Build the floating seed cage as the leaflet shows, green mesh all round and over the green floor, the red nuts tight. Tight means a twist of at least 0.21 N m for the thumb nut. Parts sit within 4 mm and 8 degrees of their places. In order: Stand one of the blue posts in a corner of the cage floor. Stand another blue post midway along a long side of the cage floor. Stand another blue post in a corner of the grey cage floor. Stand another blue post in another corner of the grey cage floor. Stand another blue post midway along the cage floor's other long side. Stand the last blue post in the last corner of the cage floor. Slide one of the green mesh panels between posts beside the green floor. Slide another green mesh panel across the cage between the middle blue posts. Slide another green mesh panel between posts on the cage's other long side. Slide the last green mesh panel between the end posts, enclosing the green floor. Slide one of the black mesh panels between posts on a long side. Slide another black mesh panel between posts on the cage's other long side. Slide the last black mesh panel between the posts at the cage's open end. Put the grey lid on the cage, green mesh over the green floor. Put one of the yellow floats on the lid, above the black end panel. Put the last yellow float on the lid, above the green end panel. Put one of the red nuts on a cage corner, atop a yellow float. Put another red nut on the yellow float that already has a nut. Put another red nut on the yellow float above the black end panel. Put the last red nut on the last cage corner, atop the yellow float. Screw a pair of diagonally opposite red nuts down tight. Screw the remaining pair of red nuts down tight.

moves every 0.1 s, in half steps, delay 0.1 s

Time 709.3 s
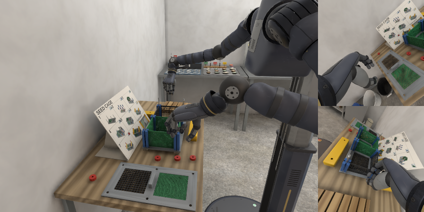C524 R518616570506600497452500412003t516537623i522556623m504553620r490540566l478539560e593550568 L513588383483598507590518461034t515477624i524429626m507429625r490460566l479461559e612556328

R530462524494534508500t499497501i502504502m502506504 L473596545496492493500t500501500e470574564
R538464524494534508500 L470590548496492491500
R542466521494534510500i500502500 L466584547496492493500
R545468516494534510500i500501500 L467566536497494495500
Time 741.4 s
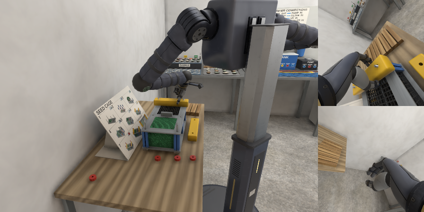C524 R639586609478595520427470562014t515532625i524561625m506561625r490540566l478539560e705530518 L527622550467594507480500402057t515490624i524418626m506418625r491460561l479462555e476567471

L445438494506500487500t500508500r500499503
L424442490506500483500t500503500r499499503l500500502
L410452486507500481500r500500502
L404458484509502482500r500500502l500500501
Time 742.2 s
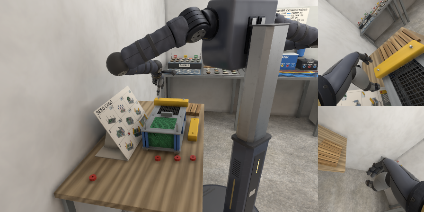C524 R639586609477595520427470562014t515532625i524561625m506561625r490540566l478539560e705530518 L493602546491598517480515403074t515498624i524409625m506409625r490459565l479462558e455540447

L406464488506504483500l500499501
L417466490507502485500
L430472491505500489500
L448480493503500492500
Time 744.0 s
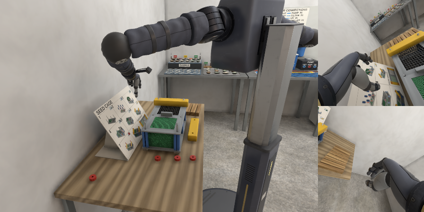C524 R620586605474595515417470548014t515532625i524561625m506561625r490540566l478539560e702530528 L464591508501597524498524403074t515498624i524409625m506409625r490459566l478461559e468520401

L501500501 B463498571
B465498569
B469498561
B474498551
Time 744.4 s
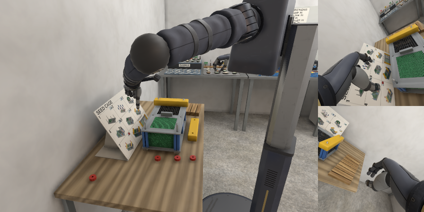C524 R600586596472595509409470529014t515532625i524561625m506561625r490540566l478539560e697529540 L469591468496597524519524405074t515498624i524409625m506409625r490459566l478461559e496520364

R499502503 B479499539
R500502504 L497502506 B486499525
B494499511
R500502504 L497500506
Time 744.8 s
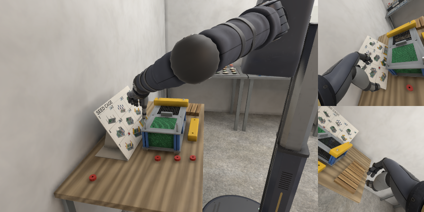C524 R590586589471595506406470517014t515532625i524561625m506561625r490540566l478539560e693530545 L476591445493597523531524408074t515498624i524409625m506409625r490459566l478461559e516520345

hold
hold
L502500499
hold
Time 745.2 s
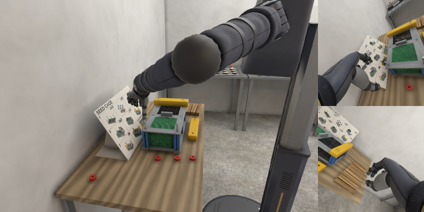C524 R590586590471596505406470517014t515532625i524561625m506561625r490540566l478539560e693530545 L476592446493597523531524408074t515498624i524409625m506409625r490459566l478461559e516520345

hold
hold
hold
R498508488t500494500i500506500m500506500e503516487 B500500500
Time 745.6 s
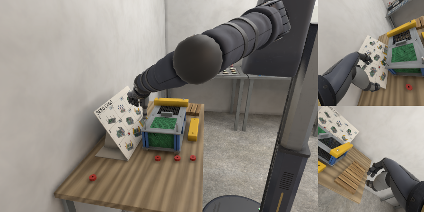C524 R590586589471595506406470517014t515532625i524561625m506561625r490540566l478539560e693530545 L476591445493597523531524408074t515498624i524409625m506409625r490459566l478461559e516520345

R499518467t500485500i500515500m500515500e504532473
R500532444t500478499i500522500m500522500e506550454
R498544427t500476499i500524500m500523500e504568435
R493552416499502498500t500483500e497580420
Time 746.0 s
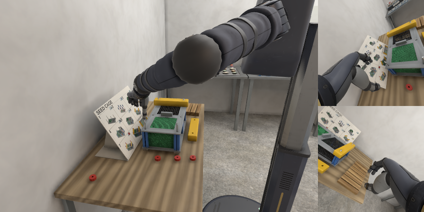C524 R590590583471596505406470517042t515519625i524576625m506576625r490540566l478539560e694536539 L476591446493597523531524408074t515498624i524409625m506409625r490459566l478461559e516520345

R486556413500502496500t500491500e493568425
R482558413500502496500e491552435
R481560415497502495500m500501500e488548437
R477562417497502495500e479554432
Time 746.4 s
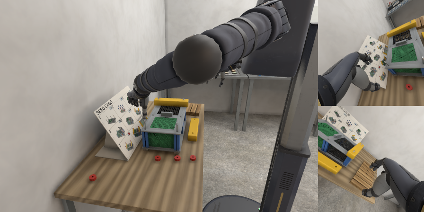C524 R587603564473596506406472518074t515502624i524591625m506591625r490540566l478539560e693551523 L476591445493597523531524408074t515498624i524409625m506409625r490459566l478461559e516520345

R472564420500502496500e470556428
R466564425500500496500e460558426
R457564430499500494500e454554438
R449564441497502495500e447552451
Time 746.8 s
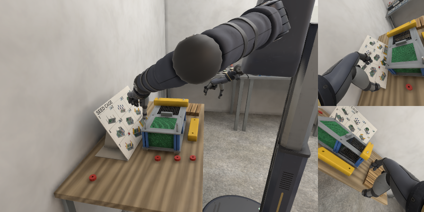C524 R581617546477597505405476520074t515502624i524592625m506591625r490540566l478539560e686563507 L476591446493597523531524408074t515498624i524409625m506409625r490459566l478461559e516520345

R445558454498502496500
R452546468
R460534480499502498500e461528491
R459534485498502496500e465524511
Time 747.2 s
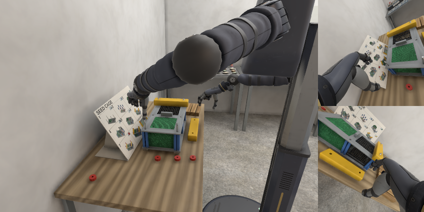C524 R570629536480598504404479521074t515502624i524592625m506591625r490540566l478539560e674574498 L476592445493597523531524408074t515498624i524409625m506409625r490459566l478461559e516520345

R449542484e457526522
R438554480501502497500e448530527
R433560479500502496500e442530528
R446552483e449524524
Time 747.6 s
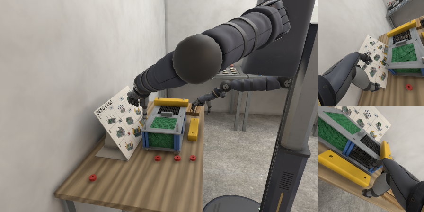C524 R559639532482598504404482522074t515502624i524592625m506591625r490540566l478539560e665580501 L476591446493597523531524408074t515498624i524409625m506409625r490459566l478461559e516520345

R465540489
R486522494
R496506497
hold
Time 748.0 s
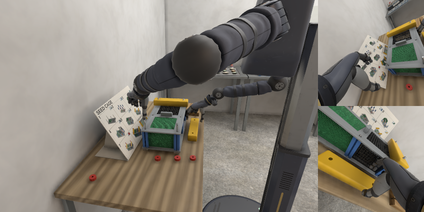C524 R550648529483599504404483523074t515502624i524592625m506591625r490540566l478539560e656584504 L476592446493597523531524408074t515498624i524409625m506409625r490459566l478461559e516520345

hold
hold
hold
hold
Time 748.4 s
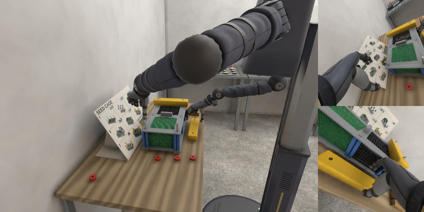C524 R550648529483599504404483523074t515502624i524592625m506591625r490540566l478539560e656584504 L476591446493597523531524408074t515498624i524409625m506409625r490459566l478461559e516520345

R503500501
hold
hold
hold
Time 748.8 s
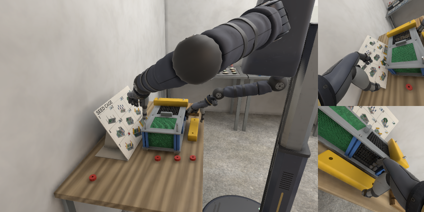C524 R550648529483599504404483523074t515502624i524592625m506591625r490540566l478539560e656584504 L476591445493597523531524408074t515498624i524409625m506409625r490459566l478461559e516520345

R500516500t500505500i500495500m500495500
R502534499e496502513
R502540499t500505500i500495500m500495500e495500521
R503536501t500505500i500495500m500495500e494500514
